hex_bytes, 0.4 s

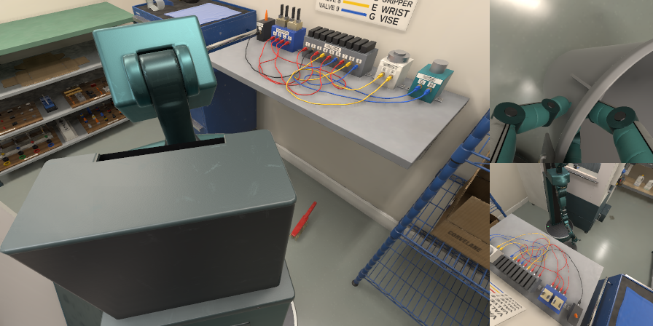R -241 1142 684, 5 94 35, 89 -20 40, 0, tips 0 -12 151, 4 2 151, -6 3 152. Base. Camera 1391, -2 72 69, 100 3 0

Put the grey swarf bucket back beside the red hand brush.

7AB8C38CE7DA7E0891C22800800800800800800800800800800800800
